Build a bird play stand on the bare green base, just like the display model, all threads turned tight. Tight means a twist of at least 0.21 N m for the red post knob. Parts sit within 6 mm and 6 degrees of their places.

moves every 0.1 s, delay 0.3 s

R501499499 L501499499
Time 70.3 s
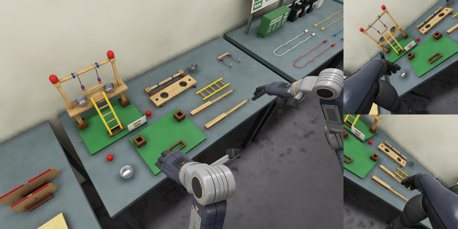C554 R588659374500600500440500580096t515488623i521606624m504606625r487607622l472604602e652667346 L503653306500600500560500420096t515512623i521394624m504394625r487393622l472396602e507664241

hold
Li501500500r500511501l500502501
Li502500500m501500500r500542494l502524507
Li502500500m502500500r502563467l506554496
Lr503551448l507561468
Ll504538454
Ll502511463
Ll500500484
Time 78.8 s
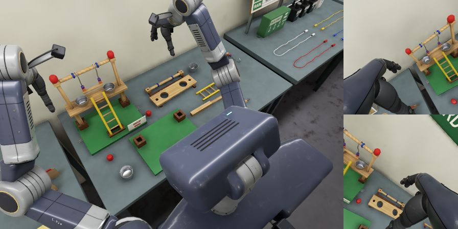C554 R487621419500600500439500580096t515488623i523606624m506606625r490540566l479539560e546634392 L403615351500600500560500420096t515512623i523394624m506394625r490459567l479461560e408626286

hold
hold
R506508502501499501500t500506501i500490501m500493500e510507503 L502508502501500501500t500494501i501510501m500507500e497505496
R512518505502499502500t500512501i500485501m500488500e524515505 L503519506503499502500t500488501i501514501m500512500e492511490
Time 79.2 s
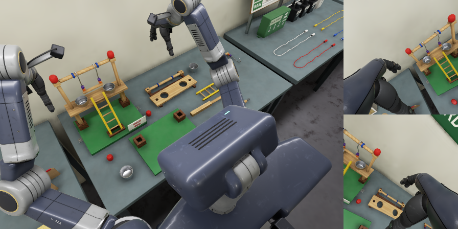C554 R487621420500600500439500580096t515488623i523606624m506606625r490540566l479539560e545634392 L402615351500600500560500420096t515512623i523394624m506394625r490459567l479461560e408626286

R521530510503498503500t500512501i501486500m500488500e541524505 L506533511505499504500t500488501m500512500e488518483
R527540514504497504500t500513500i501489500m500488500e553532502 L510544514507499505500t500494500m500505500e487522479
R533547514504496505500t500512500i500488500m500488500e552544497 L515553511507498505500e488531480
R535549512504497504500t500513500i500487500m500488500e544552491 L519556504505498504500t500493500i499503500m500503500r500500499l500500499e492538487
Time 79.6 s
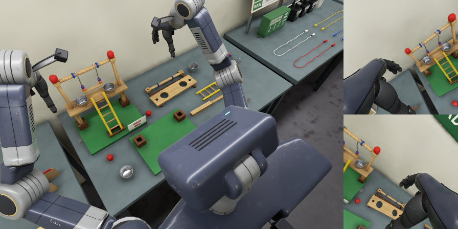C554 R489625421499600501439498579089t515494624i523596626m506600625r490540566l479539560e551637393 L403619352499600502561502421089t515506624i524404626m506400625r490459567l479461560e406629283

R537549509503498503500t500513500i500488500m500488500 L522556495503499502500t500498500i499500500l501500500e494539490
R538548504502499503500t500511500i500495500m500489500 L524554488502499501500t500495500i500502500
R540546498t500503500i500497500m500495500 L526552483500499500500t500502500i500499500
R542544494499501501500t500502500m500496500 L528550480e501529490
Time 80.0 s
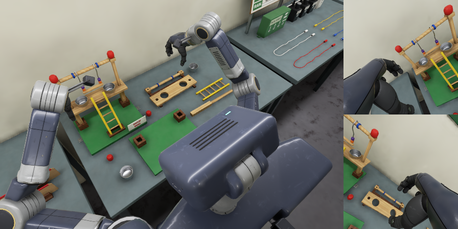C554 R502645427493599508435490576058t515509624i524580625m506584625r490540566l479539560e572655392 L408641357491599510562514423076t515499624i524409625m506406625r490459566l478461560e401641275

R544543491498503500500i500498500l500500499 L529548479498500499500t500502500e501527489
R544542489497503498500t501510498i499494499m500495498r500501498l500500498 L530548479497500498500e504527494
R544542488497502498500t500503500i500498500m500498500r500501500l500500499 L531548479496501497500e505528495
R544541488497502498500t499500500i500501500m500501500l500500501 L531547479495501496500e506527495
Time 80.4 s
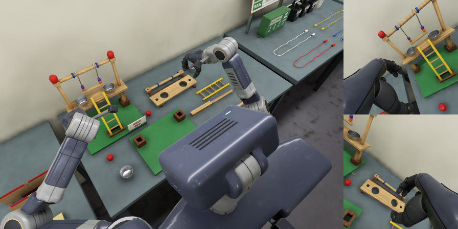C554 R519665428489599509436486575042t515518624i524574625m506575625r490540566l479539560e587677381 L419665351490599511563515424073t515497624i524409625m506409625r490460566l479461560e400657270

R544541487497502497500t499496501r500500501l500500501 L531547480495502496500e507527495
R544540487497502496500i500502500 L530547481495502496500e508526494
R544541488497501496500t500499500 L526546483496501496500e509525492
R542541488498501496500 L520543487497501497500e508522489
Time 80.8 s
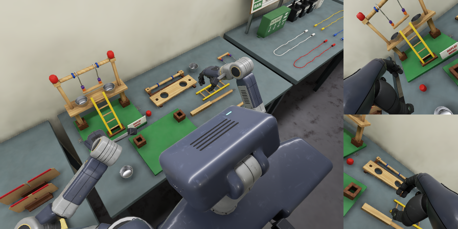C554 R539684423491599505439490578034t515522624i524571625m506572625r490541566l479539559e595694364 L433686342494600506563509423073t515498624i523409625m506409625r490460566l479461560e402669267

R534542490498501496500 L510535492498501498500
R526539493498501497500 L503525497
R514533495499500498500 L500513499
R504524497e483513489
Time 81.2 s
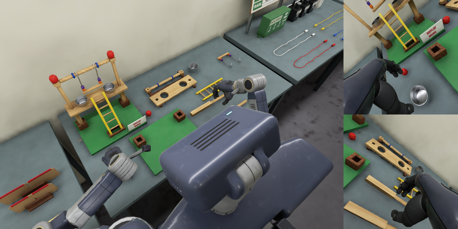C554 R558703418497600502440496580038t515520624i524573625m506574625r490541566l478539560e596705346 L444706335499600501562501421073t515498624i523409625m506409625r490460566l479461560e406680264

R500513499e487508496 L500500499
Re495503500
hold
hold
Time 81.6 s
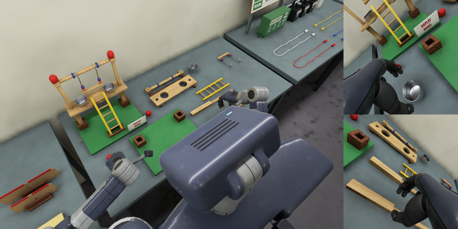C554 R565717416499600500440499580038t515520624i524573625m506574625r490540566l478539560e590713336 L445713335500600500561500421073t515498624i523409625m506409625r490460566l479461560e407683261

hold
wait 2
R501499498 L499499498
hold
hold
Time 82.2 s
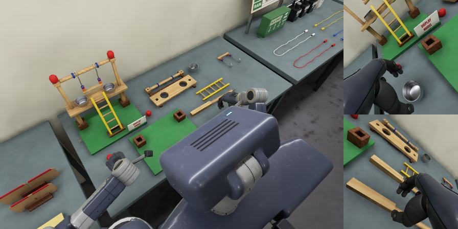C554 R565718416500600500440499580038t515520624i524573625m506574625r490540566l478539560e589713336 L445713335500600500561500421073t515498624i523409625m506409625r490460566l479461560e407683261

R500499499
hold
R500503499 L500504499
R500511499e487506497 L501511499
R499518499e482509494 L500518499
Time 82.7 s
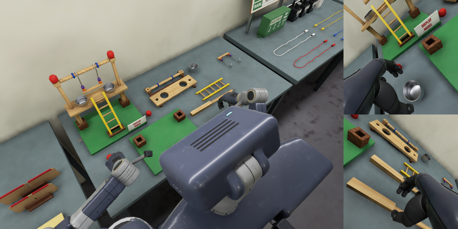C554 R565718416500600500440499580038t515520624i524573625m506574625r490540566l478539560e589713336 L445713335500600500561500421073t515498624i523409625m506409625r490460566l479461560e407683260

R498522499 L500522499
R499520499t500505500i500496500m500496500 L500521499t500495500i500505500m500505500
R500517499 L500517499e502503494
R500511499500501500500i500496500m500496500e489504497 L500511499t500495500i500505500m500505500
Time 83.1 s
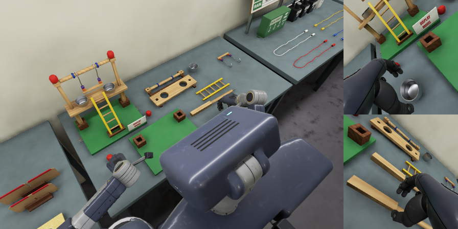C554 R565723416500600500440500580038t515520624i524573625m506574625r490540566l478539560e585716335 L445718335500600500561500421073t515498624i523409625m506409625r490460566l479461560e408685258

Rt500504500i500496500m500496500e491503501 Lt500495500i500505500m500505500
Rt500504500i500496500m500496500 Lt500495500i500505500m501505500
Ri500496500m500496500 Lt500495500i500505500m501505500
Rt500504500i500496500m500496500 Lt500496500i500505500m500505500
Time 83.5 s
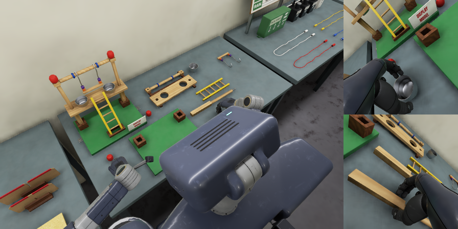C554 R565730416500600500441500580030t515525624i524569625m506570625r490540566l478539560e580718331 L445725335500600500561500421064t515493624i523414625m506414625r490460566l479461560e409686256

Rt500504500i500496500m500496500 Lt500496500i500505500m500505500
Rt500504500i500496500m500496500 Lt500499500i501500500m500501500
Rt500501500i500499500m501500500 Lt500494500i500501500m500501500l500500499
Rt501506498i500498499m500498499r500500499l501500499 Lt500488499i500504500m500503499r500500497l500500498
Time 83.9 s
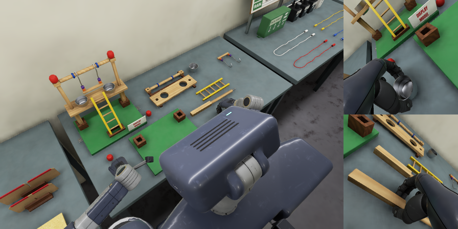C554 R565731416500600500441500581021t515528624i524564625m506565625r490540566l478539560e579718331 L445726335500600500561500421054t515489624i523419625m507419625r490460566l479461560e409687256

Rt501511497i499496498m500496498r500500497l501500497 Lt501486499i499506500m500506499l500500497
R500500499500499500500t501513496i499494498m499494498 Li499507499m500506498r500500497
Rr500500497l501500497 Lt501487498i499508499m500508498r500500497l501499497
Ri499493499m500494498r500500497l501500497
Lt501486498r500500497l501499498
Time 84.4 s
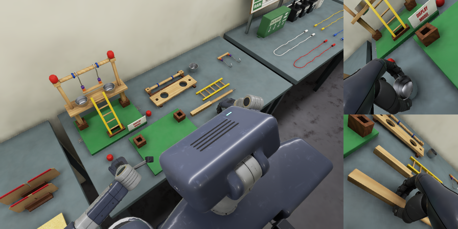C554 R565731416500600500441500581018t515530624i524563625m506564625r490540564l479539558e579718332 L445725335500600500561500421052t515487624i524420626m507420626r490460563l479461557e409687256

Ri499493498r500500497l500500498 Lr500500497l500500498
Rr500500497l500500498
R500493499 L500494499r499499497l500500498
R500481499i499494498r500501497l500501498 L501483499
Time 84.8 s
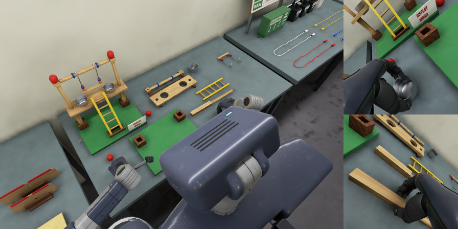C554 R565731416500600500440500580017t515530624i524563626m506563625r490540561l479539555e579718332 L445726335500600500561500421051t515487624i524420625m507421625r491460561l480460555e409687256

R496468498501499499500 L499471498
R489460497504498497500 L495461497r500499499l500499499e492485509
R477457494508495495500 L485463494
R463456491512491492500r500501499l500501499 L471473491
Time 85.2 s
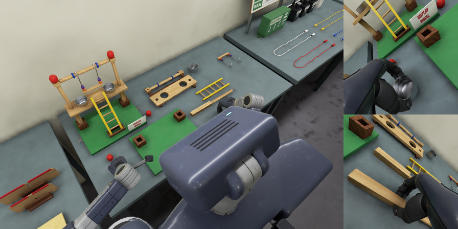C554 R565727416500600500440500580017t515530624i524562625m507563625r490540558l479539553e581718333 L445722335500600500561500421051t515487624i524420625m507421625r490459557l479460552e409686257

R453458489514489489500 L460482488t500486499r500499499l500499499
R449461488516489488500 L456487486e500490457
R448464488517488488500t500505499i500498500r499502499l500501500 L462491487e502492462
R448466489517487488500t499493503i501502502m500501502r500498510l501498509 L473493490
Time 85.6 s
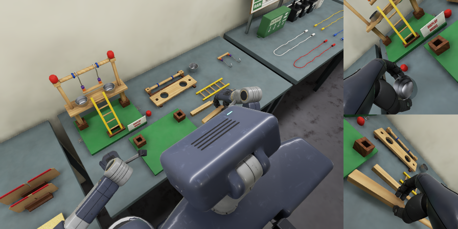C554 R555709415507599512434496575017t515530624i523563625m507563625r490541557l479540551e584714340 L438708333500600500561500421051t515487624i524420625m507421625r490458557l478459551e405680254

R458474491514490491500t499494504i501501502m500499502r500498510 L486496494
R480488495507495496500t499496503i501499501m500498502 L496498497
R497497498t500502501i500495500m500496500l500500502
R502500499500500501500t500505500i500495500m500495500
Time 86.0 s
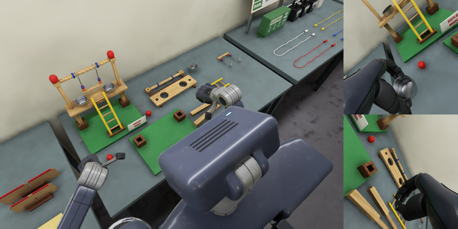C554 R533692411521590538420493560001t516541622i523557624m506558624r490542558l478541553e584708354 L422703328500600500561500421051t515487624i524420625m507421625r490458556l478458551e406677239

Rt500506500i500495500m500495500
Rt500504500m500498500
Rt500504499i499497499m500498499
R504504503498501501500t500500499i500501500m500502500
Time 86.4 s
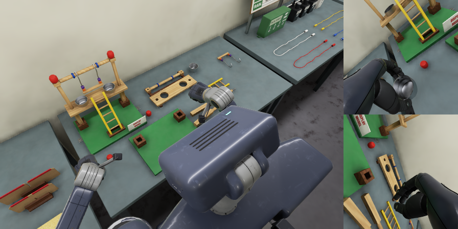C554 R528689410522587545418492556001t515538625i524554626m506554625r490540566l479539560e582706358 L421703327500600500561500421051t515487624i524420625m507421625r490458556l478458551e407677238

R509510507494502504500t500490500i500510501m500511500
R519520513488504507500t501484500i501515501m500515500
R528530519483505510500t500480500i500516500m500516500
R533529519480505514500i500513499m500512500
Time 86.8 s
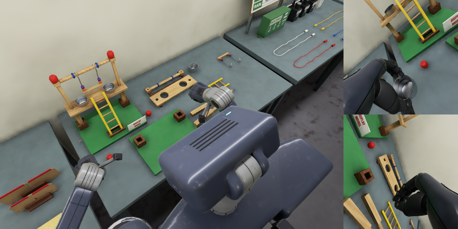C554 R528690410522587544418492557000t515542624i523552625m506552625r490540566l479539560e582707357 L421703327500600500561500421051t515487624i524420625m507421625r490458556l478458551e407677238

R534522516479506515500
R529519513480506514500
R523521510483506511500
R514523505490504507500
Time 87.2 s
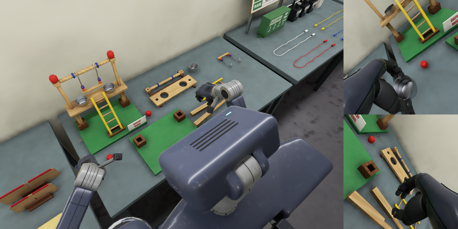C554 R538702417510597520423495564032t515523624i524569626m506570625r490540566l479539560e584710351 L421703327500600500561500421051t515487624i524420625m507421625r490458556l478458551e407677238

R505523501
R501516499
hold
hold
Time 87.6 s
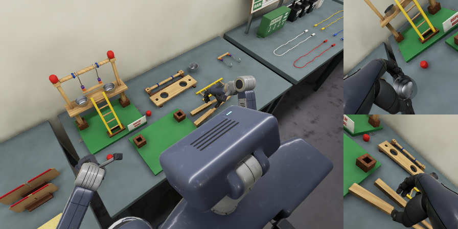C554 R547711421494600495429499570038t515520624i524573625m506573625r490540566l479539560e585710350 L421703327500600500561500421051t515487624i524420625m507421625r490458556l478458551e407677238

R500507500e501501496
R500516500
R501522500
R501523500t500505500i500496500m500496500
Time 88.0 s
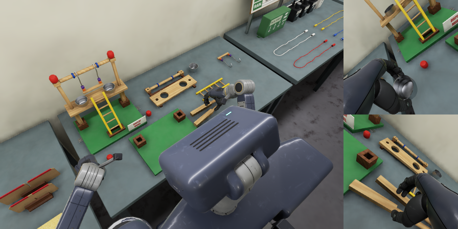C554 R548715421494600495429499571038t515520624i524573625m506573625r490540566l479539560e583712348 L421703327500600500561500421051t515487624i524420625m507421625r490458556l478458551e407677238

R501520500i500495500m500495500
R500515499t500505500m500495500 Lt502486498m500506499
R500507499500501499500t500504500i500495500m500495500
Rt500504500i500495500m500495500
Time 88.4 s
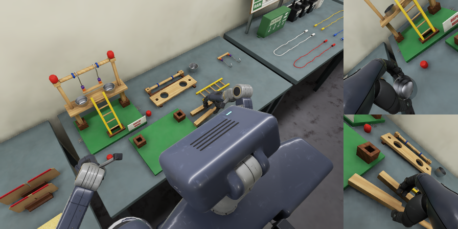C554 R548724421494600495429499571037t515521624i524572625m506573625r490540566l479539560e581714343 L421703327500600500561500421051t515487624i524420625m507421625r490458556l478458551e407677238

Ri500495500m500495500
Rt500504500i500495500m500495500
Rt500504500i500495500m500495500
Rt500501500i500499500m500499500
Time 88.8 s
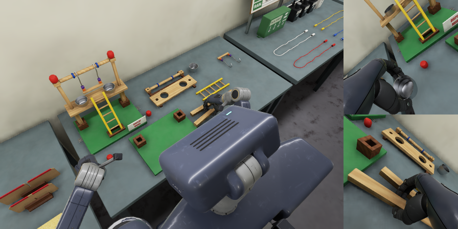C554 R548728421495600495430500571024t515527624i524566625m506566625r490540566l479539560e580715341 L421703327500600500561500421051t516487624i524420625m507421625r490458556l478458551e407677238

R501500499t500505499i499498499m500498499r500500499l500500499
Rt501511497i499496498m500496497r500500497l500500497
Rt501513496i499494498m500494497l501500497
Rr500500497 Lt500486498i499508499
R500493499t501513497i499493499m499493498r500500497l501501497
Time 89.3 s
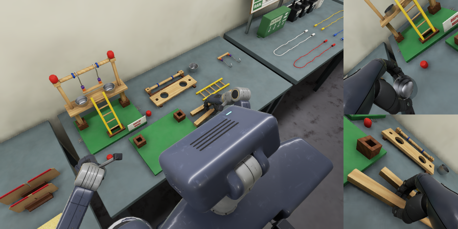C554 R548728421495600495430500571019t515528625i524562625m506562626r490540565l479539559e580715341 L421703327500600500561500421051t516487624i524420625m507421625r490458556l478458551e407677238

R500482499i499493498
R497470499501499499500r500500497
R491462497502499499500r500500497l500500498
R479459494505498497500e507489520
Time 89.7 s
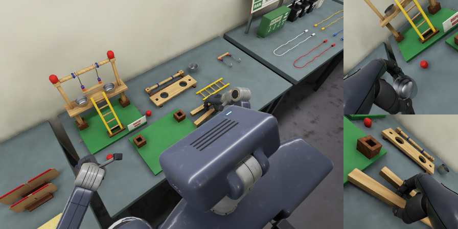C554 R548727421495600495430500571017t515529624i524562625m507562625r490540562l479539556e580715342 L421703327500600500561500421051t516487624i524420625m507421625r490458556l478458551e407677238

R465459490509496495500t501513496i499494498r500501498l500500498e503489521
R455462487512494493500
R450465486513494493500
R449467486514494493500r499501499l500501499
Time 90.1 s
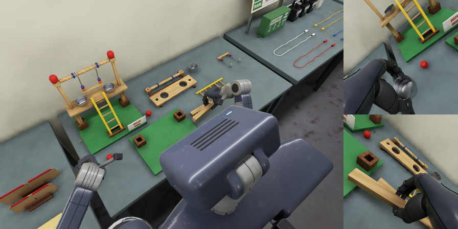C554 R543712420497600499428498570017t515529624i524561625m506561625r490540559l479540553e583711349 L421703327500600500561500421051t516487624i524420625m507421625r490458556l478458551e407677238

R448469486514494492500
R448471484515494492500
R447473482516493493500r500501499l500501499e475476535
R447477478518493493500e471476531
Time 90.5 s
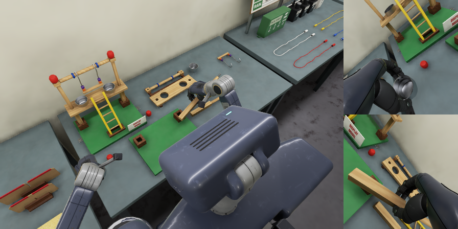C554 R520695415509597521421493561017t515529624i524561625m506561625r490541557l479541552e578703365 L421703327500600500561500421051t516487624i524420625m507421625r490458556l478458551e407677238

R447480475520492493500e466477526
R449485470522491493500e463481519
R452491465524491494500e463485513
R457498462526490495500e467490507
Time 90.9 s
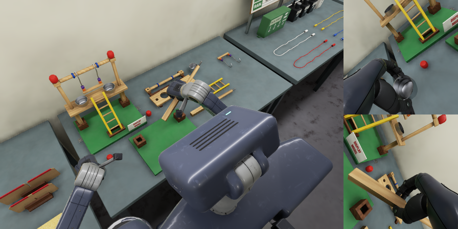C554 R496684407516587547415489551017t515529624i524561625m506561625r490542556l478542551e565693379 L421703327500600500561500421051t516487624i524420625m507421625r490458556l478458551e407677238

R462505460526489496500e471494502
R468509460526489497500e475496500
R473511461526488497500e478495500
R476511465524486497500e485493502
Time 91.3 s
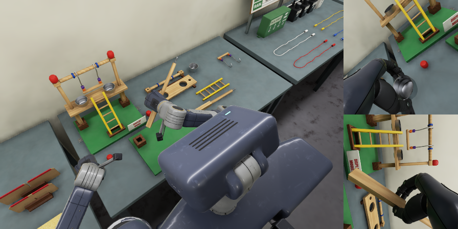C554 R478680395515566574408482535017t515529624i524561625m506561625r490542556l478542551e553688382 L421703327500600500561500421051t516487624i524420625m507421625r490458556l478458551e407677238

R479508469522483497500
R484504476519480496500 Lt499486498
R490500484517478496500
R495496493514476496500e531467521
